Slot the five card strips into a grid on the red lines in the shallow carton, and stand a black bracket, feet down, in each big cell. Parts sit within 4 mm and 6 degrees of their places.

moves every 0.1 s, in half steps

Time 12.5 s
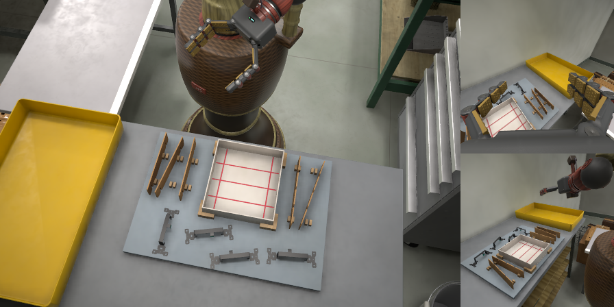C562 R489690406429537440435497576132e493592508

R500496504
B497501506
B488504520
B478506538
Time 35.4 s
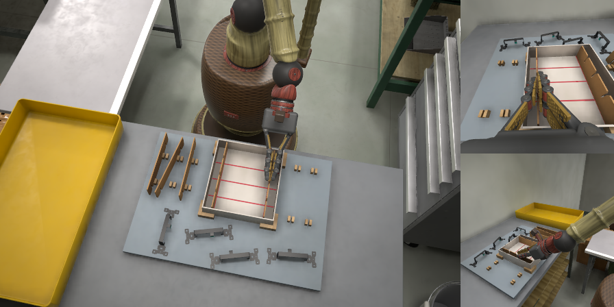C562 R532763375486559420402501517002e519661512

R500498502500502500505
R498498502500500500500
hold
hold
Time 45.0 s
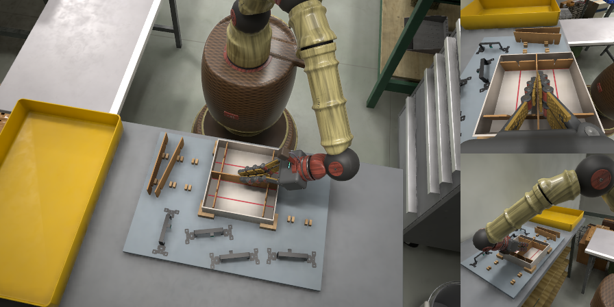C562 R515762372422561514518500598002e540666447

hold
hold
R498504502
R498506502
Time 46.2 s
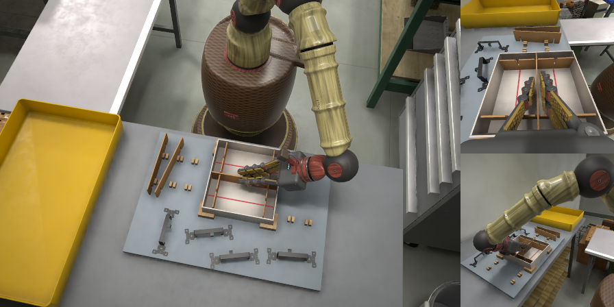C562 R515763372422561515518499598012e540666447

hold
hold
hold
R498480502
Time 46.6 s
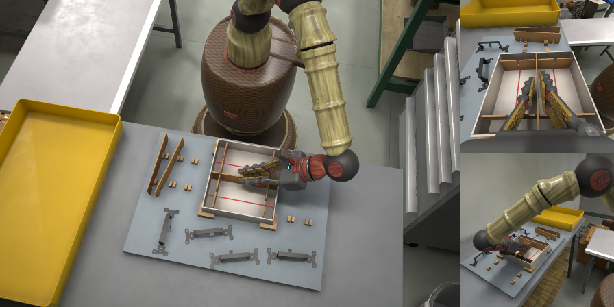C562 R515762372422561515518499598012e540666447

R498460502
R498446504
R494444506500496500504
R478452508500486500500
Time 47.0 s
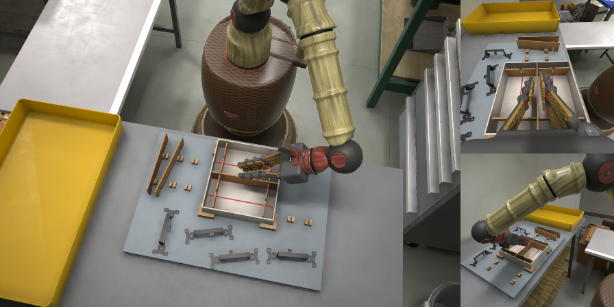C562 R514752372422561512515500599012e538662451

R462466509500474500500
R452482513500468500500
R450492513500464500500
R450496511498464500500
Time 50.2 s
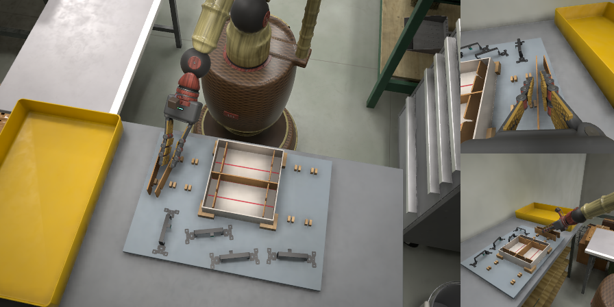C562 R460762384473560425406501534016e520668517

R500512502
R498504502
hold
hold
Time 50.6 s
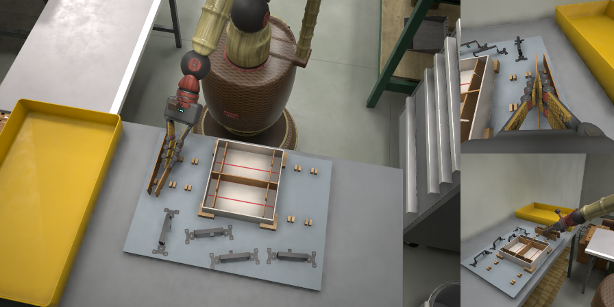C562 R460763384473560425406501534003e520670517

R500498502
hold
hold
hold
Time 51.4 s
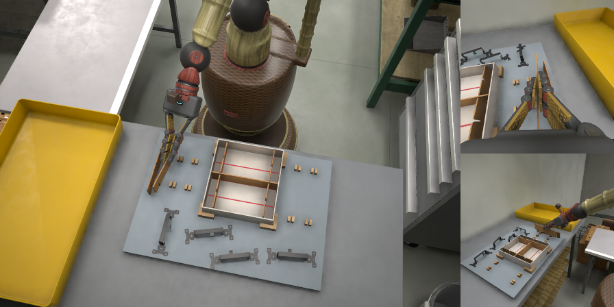C562 R460753385473560425406501534002e520664519

R508440494500506500500
R518458490500514500500
R522468488500518500500
R528476484498522498500
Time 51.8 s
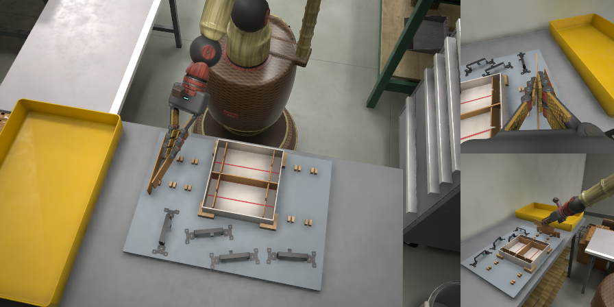C562 R464745382465560428410501544002e518648515

R536486481498528500500
R542494479500534500500
R544496479500536500500
R546498479500536500500
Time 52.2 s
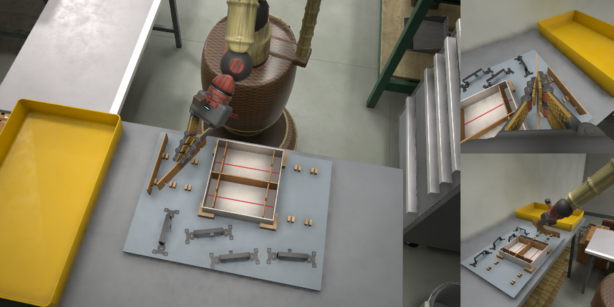C562 R472745378451560437422501563002e517639504

R546496479500536500500
R544498479500536500500
R544498479500536500500
R544498479500536500500
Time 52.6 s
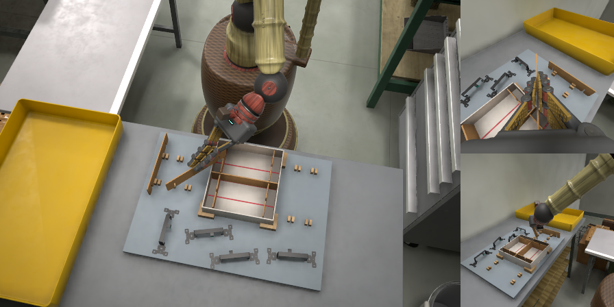C562 R483745372434560456445500583002e520641489

R546496479500536500500
R546498479500536500500
R544498477500538500500
R544498479500538500500
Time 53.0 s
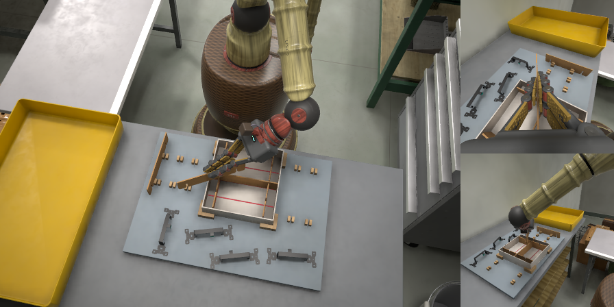C562 R492745368425561474467500594002e526646472

R544498479500536500500
R544496479498536500500
R544498479498536500500
R546498479500536500500
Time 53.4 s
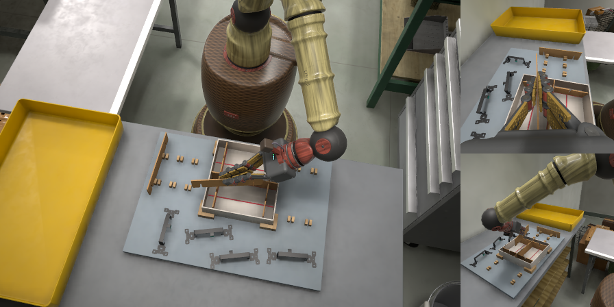C562 R504745362421561498497500600002e533654456

R546500481500536502500
R538506485500530502500
R524516490500522500500
R510514496500512500500
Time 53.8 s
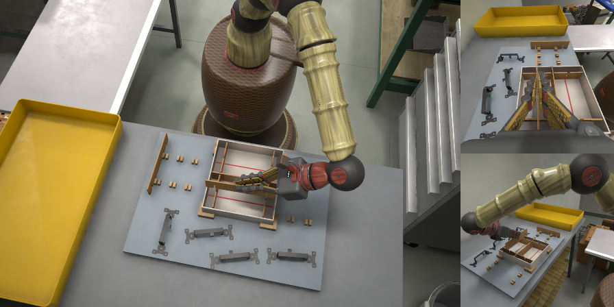C562 R512748359422561514517499598002e538664443

R502504500
hold
hold
hold
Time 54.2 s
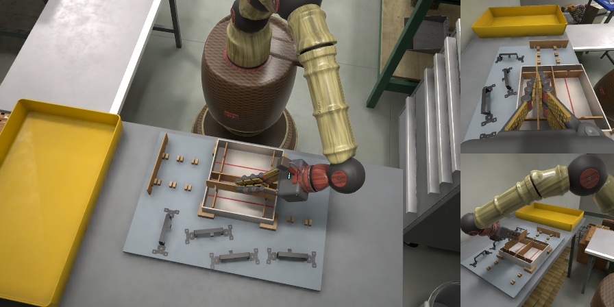C562 R512748359422560515518499598002e539665441

R500508502
R500516502
R500522504498500500500
R500522504
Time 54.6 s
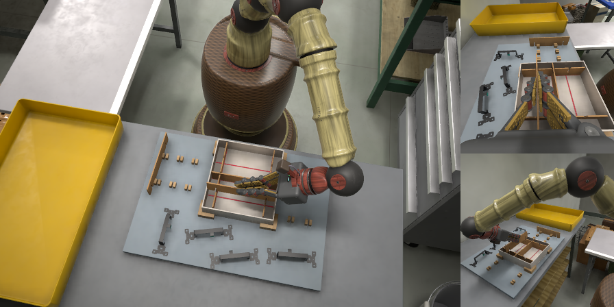C562 R512753359422560515518500598002e539667440

R498524504
R498526502500498498500
R498528502
R500526504
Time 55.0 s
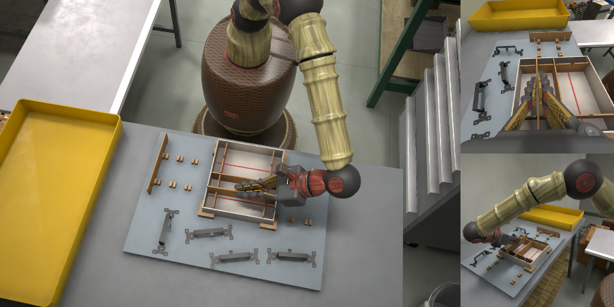C562 R512757358422561514518500598002e539668439

R498524504
R498520504
R498526504
R498532504
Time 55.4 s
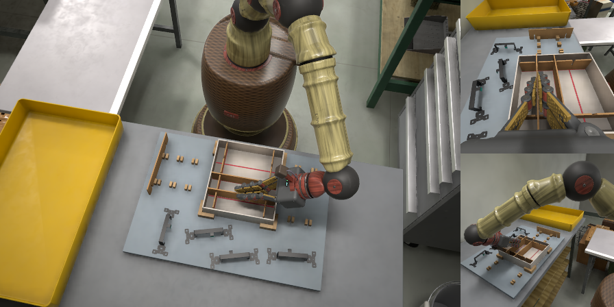C562 R512761359422561514518500598002e540669438

hold
hold
hold
R498500504500500498510
R498500504500500498506
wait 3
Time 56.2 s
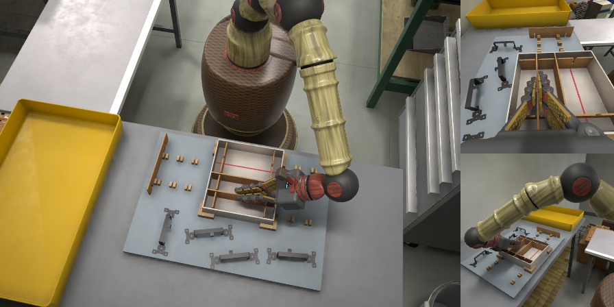C562 R512762358421560514517500598002e540670437

hold
hold
hold
hold
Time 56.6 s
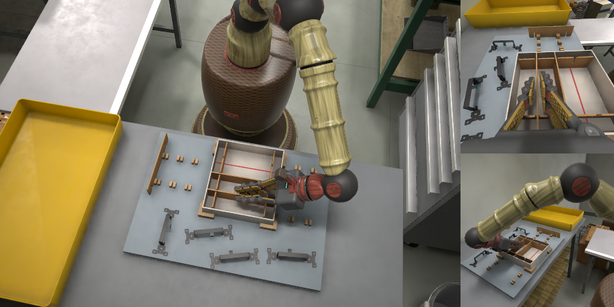C562 R512763359422560514517500598012e540670437

hold
hold
hold
R498478502
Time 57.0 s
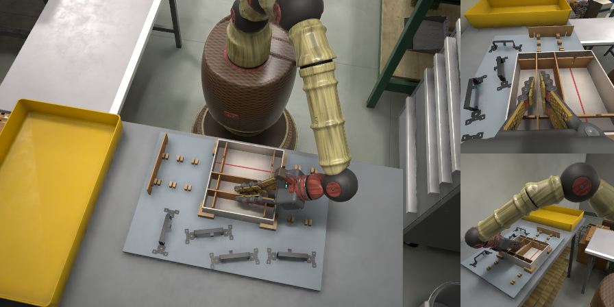C562 R512763359422561514517500598012e540670438

R498458502
R498444504
R494444506500498500504
R478452512500486500500
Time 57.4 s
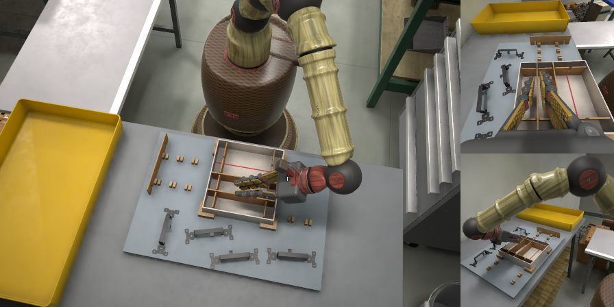C562 R511752359422561512515500599012e539666441

R462466517500474500500
R452480525500468500500
R450492525500464500500
R450498525500464500500
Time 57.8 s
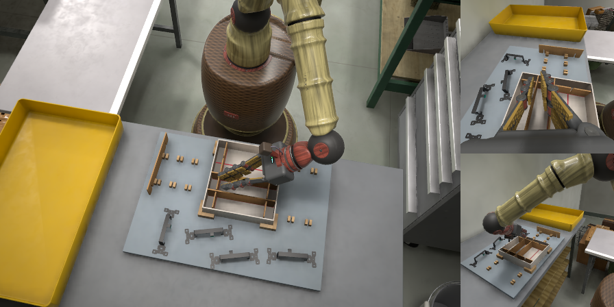C562 R502749363421561495494500600016e533655455

R450498523498464500500
R448498523498464500500
R450496525500464500500
R450496527500464500500
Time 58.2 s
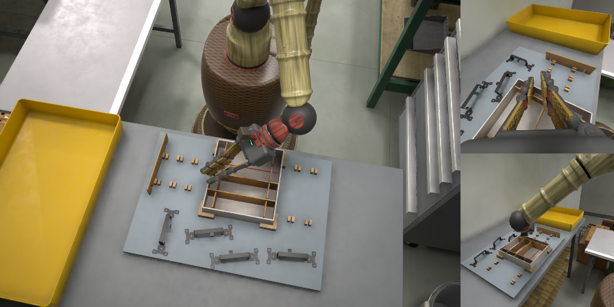C562 R491749368425560474467500595016e526647470

R450496525500462500500
R450498525500462500500
R450496525500464498500
R450496525500464498500
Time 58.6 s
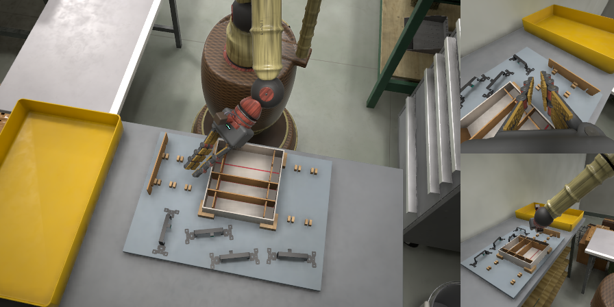C562 R479749373437561451440501580016e520642486

R450496525498464500500
R450498527498464500500
R450496525500464500500
R450494525500464500500
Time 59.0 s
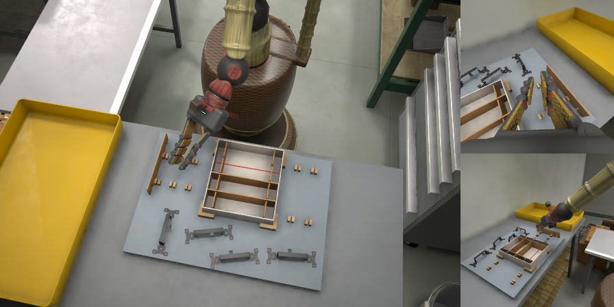C562 R468749378453560436420501560016e516641501

R454496525498466500500
R466496519498474500500
R476496516500482500500
R480498512500486500500
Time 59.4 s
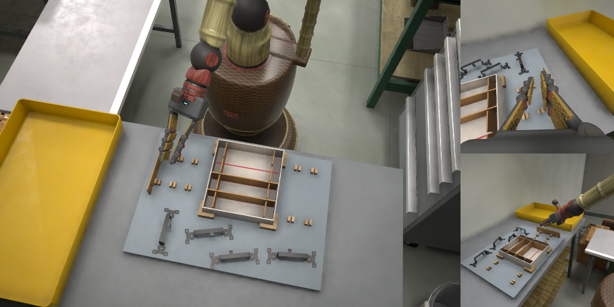C562 R462749382465560428411502546016e517648511

R482498512500488500500
R482496512500488502500
R478498514500488502500
R472502516500484500500
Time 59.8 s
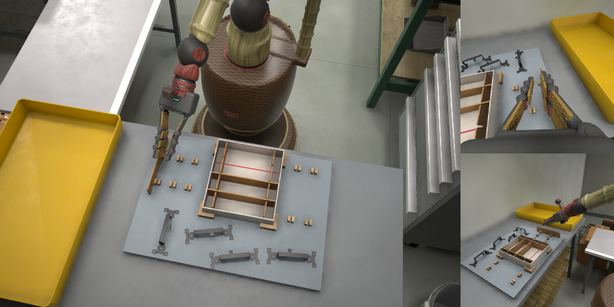C562 R457750384472560425406501535016e521662519

R470502517500480500500
R470502517500478500500
R476510514500482500500
R482516510498488500500
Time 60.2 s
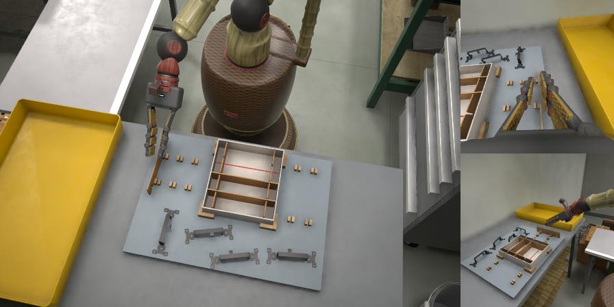C562 R452751387484560422402502521016e523676520

R492512508498494500500
hold
hold
R500498502
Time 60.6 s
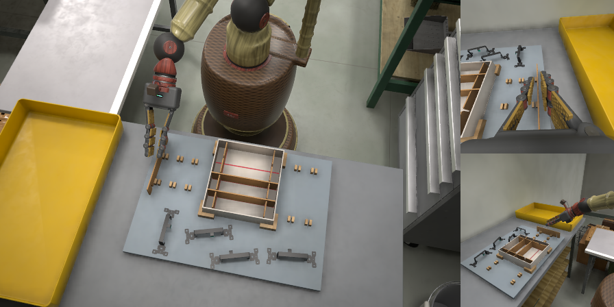C562 R451752387485559421402502520016e523678520

hold
hold
R500506502
R500520502502500500500
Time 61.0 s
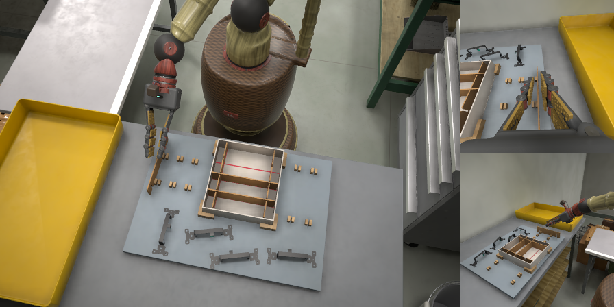C562 R451754387485560421402502520016e522678519

R500532500
R500534500
R500532502
R500526504500500500484
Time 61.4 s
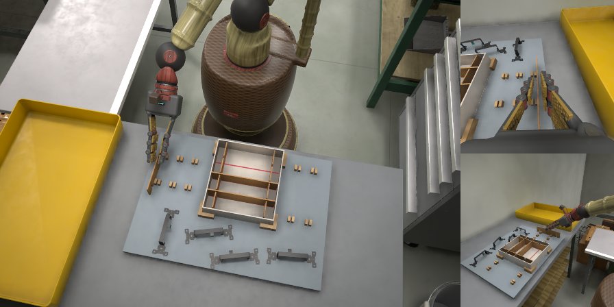C562 R451762387485560421402502520016e521679517

R500518504
hold
R500500502
hold
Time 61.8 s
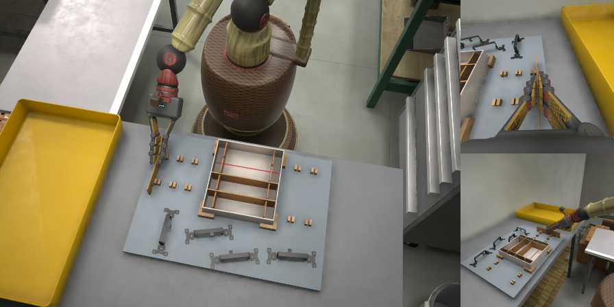C562 R451763387485560421402501520003e520679517

hold
hold
R500498502
hold
hold
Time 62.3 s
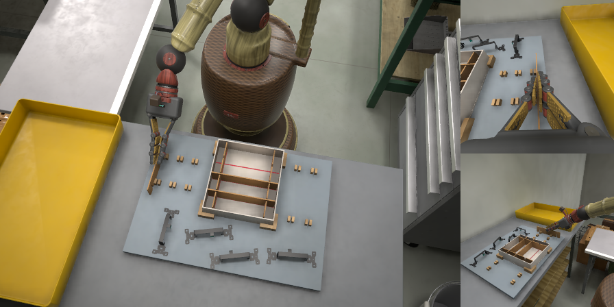C562 R451764387485560421402501520002e520679516

R500478502
R500456502
R500434502
R504426502500502500500
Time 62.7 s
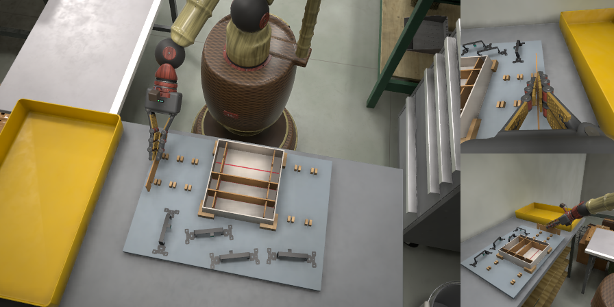C562 R451756387485560421402501520002e521675518

R518430500500512500500
R534446499500524500500
R540470497500526500500
R536486497500524500500
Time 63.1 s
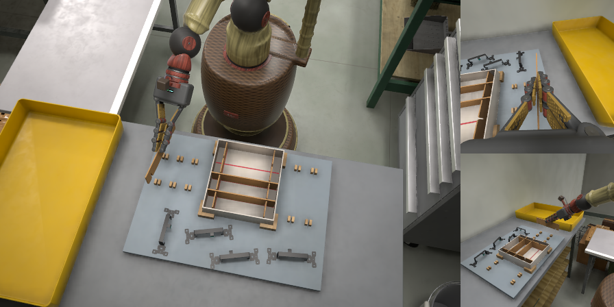C562 R457745387474560425406501534002e522661521

R532496497500522500500
R534494497498522500500
R536496499498524500500e485440468
R538498501500526500500
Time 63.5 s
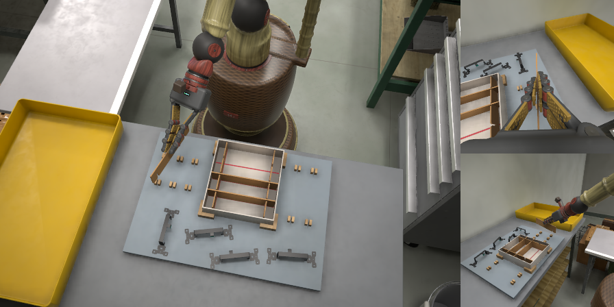C562 R463745386464560429411501546002e518643515

R544498505500532500500
R548498501500534500500
R552498497500536498500
R554498499502536498500
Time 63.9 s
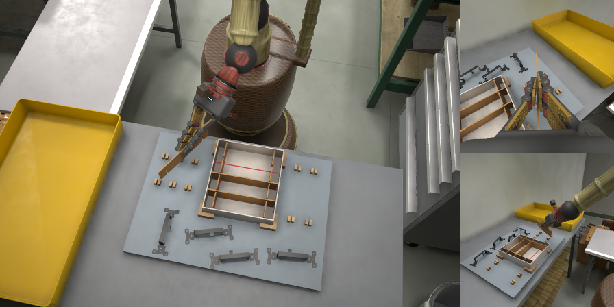C562 R473745386448560439425501566002e518639508

R554498499502536500500
R552498499500538500500
R552498499498538498500
R554496499498536498500
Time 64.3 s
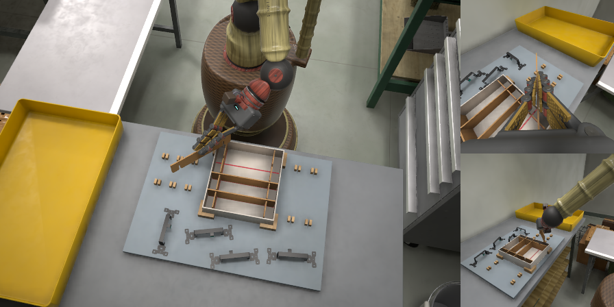C562 R486745386432560459449500586002e521639496

R554496499500536500500
R552496497500538500500
R552498495500538500500
R552498497500538500500
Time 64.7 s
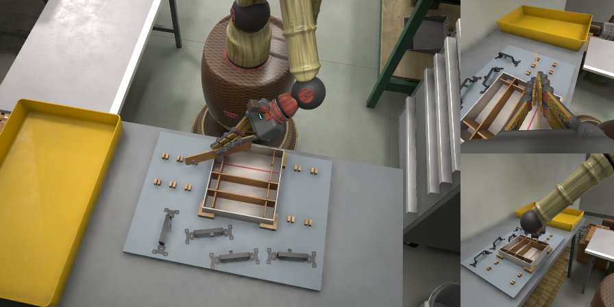C562 R498746385423561479474499596002e527643481

R552496499498538500500
R552496499498538500500
R552498497498538500500
R552500497500536498500
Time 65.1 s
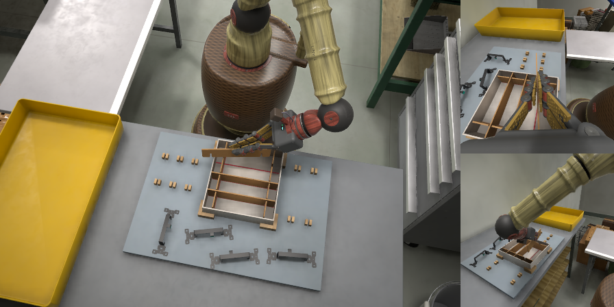C562 R510746385420560502502499600002e535648467

R542508497500530498500
R526516498498520500500
R510512500498510500500
R502502502
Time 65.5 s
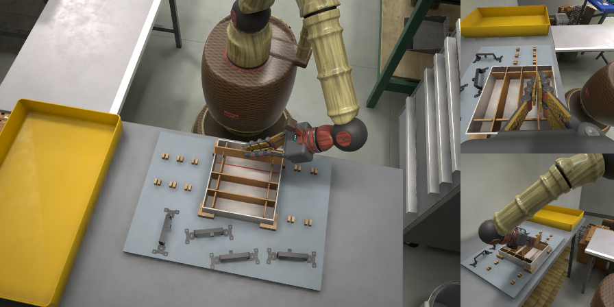C562 R517749385421560515517499598002e539653459

hold
hold
R498498500
hold
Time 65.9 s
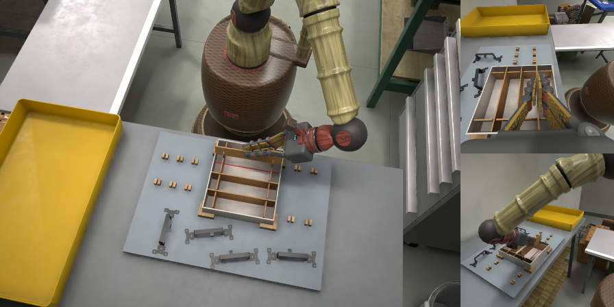C562 R517749385422561514518499598002e539653459

hold
R498496500
hold
hold
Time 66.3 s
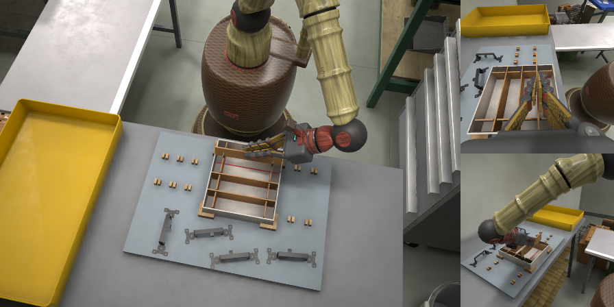C562 R517749384422561514518499598002e539654459

hold
R500506504500502500500
R500516504
R498524504
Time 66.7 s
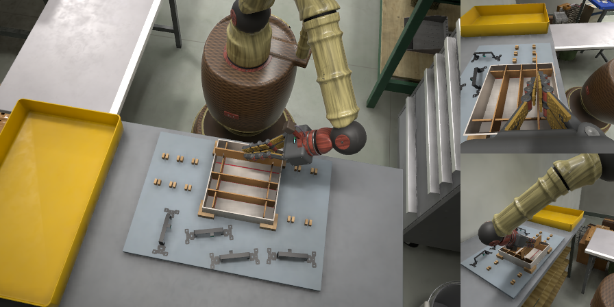C562 R517751384422561515519499598002e539654458

R498524504
R498526504
R500526502
R500528502
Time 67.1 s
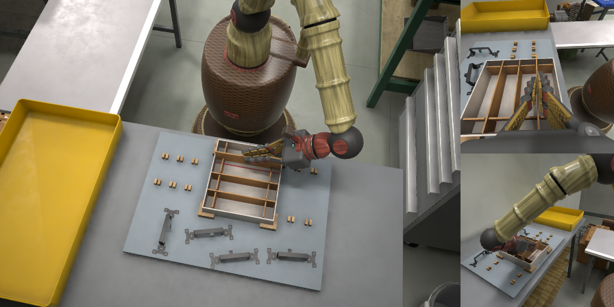C562 R517757384422561515518499598002e540656455

R498526502
R498522502
R498516502498500500500
R500514504
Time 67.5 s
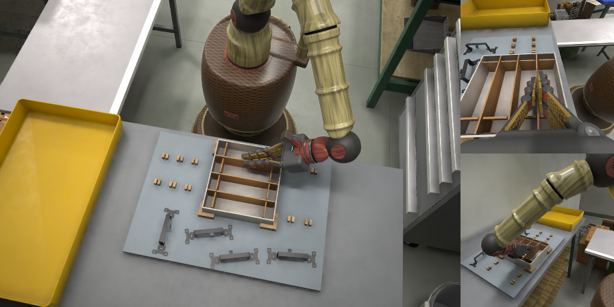C562 R517762384422561515519500598002e541658453

R498514504
hold
hold
R498508502
R500510502
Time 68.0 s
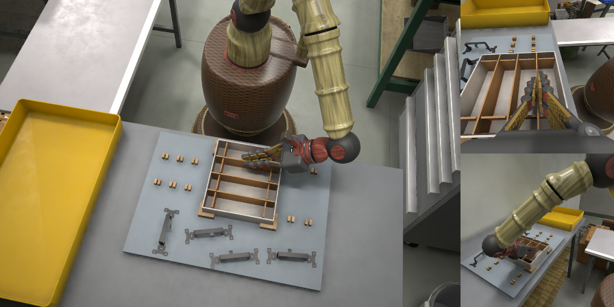C562 R517763384422560515519500598002e541659453

hold
hold
R498506502500500498510
R498502502500500498506
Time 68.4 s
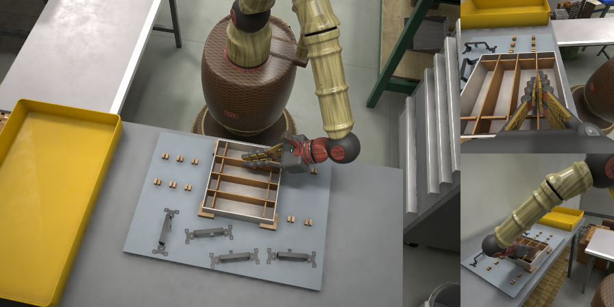C562 R517763384422560515519500598002e541659452

hold
hold
R498498504
hold
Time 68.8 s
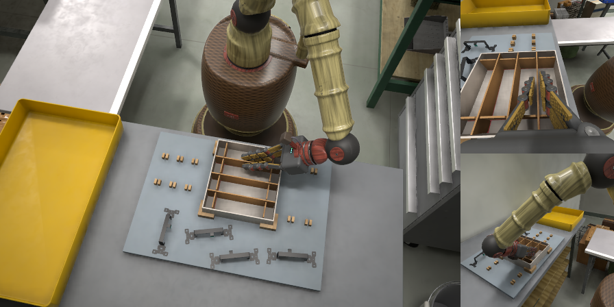C562 R517764384422561515519500598012e541659453

hold
hold
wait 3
R500496504
hold
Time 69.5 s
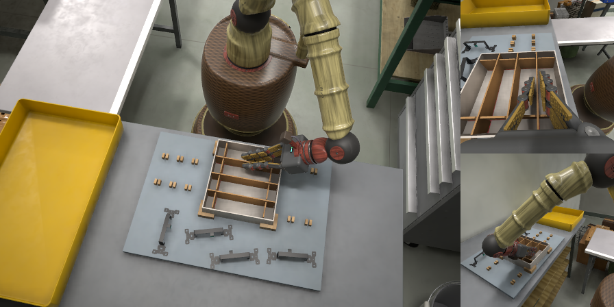C562 R517763384422561515519500598012e541659453

R500496504
hold
hold
R498478502
R498458502
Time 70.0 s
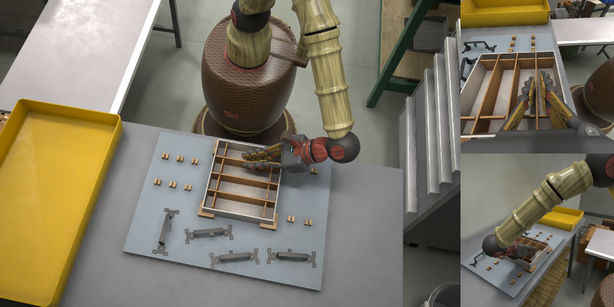C562 R517762384422561515519499598012e541658454

R498446502
R496446498500500498512
R484454480500496488500
R471468461498494478500
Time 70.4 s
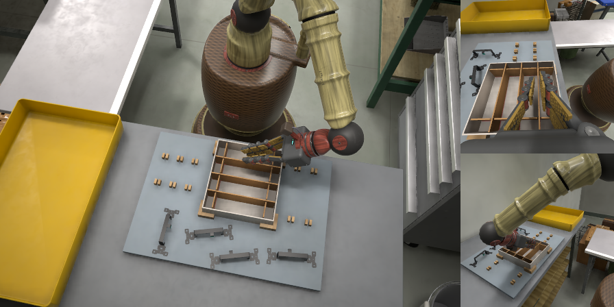C562 R517753384423562515518499598012e538654458

R461484447499492470500
R459496439499490466500
R457500437497490466500
R457500437497490466500
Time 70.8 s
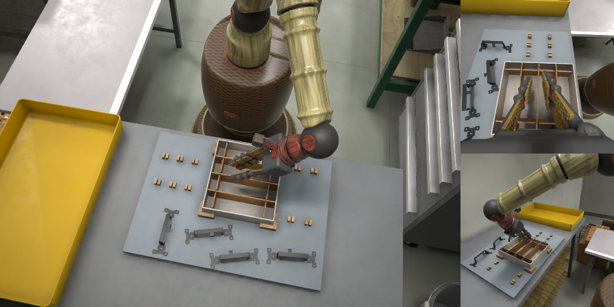C562 R507751369441580509511497599024e529652457

R457500437497488464500
R457502437497488464500
R457500437497488466500
R459500437497488466500
